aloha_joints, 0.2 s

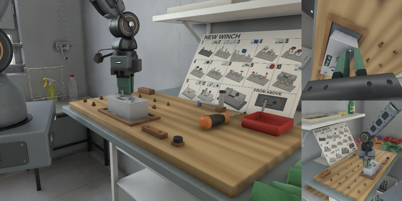R joints -14 12 129 0 39 49, 392 82 88, 0 0 -100, 58 81 1, 14. Torso joints 449. Camera 234 -589 219, 33 92 -24, 94 -34 0
[-0.241, 0.205, 2.246, 0.004, 0.686, 0.862, 0.15, 0.449]

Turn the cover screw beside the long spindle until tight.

[-0.250, 0.211, 2.237, 0.006, 0.690, 0.486, 0.24, 0.449]
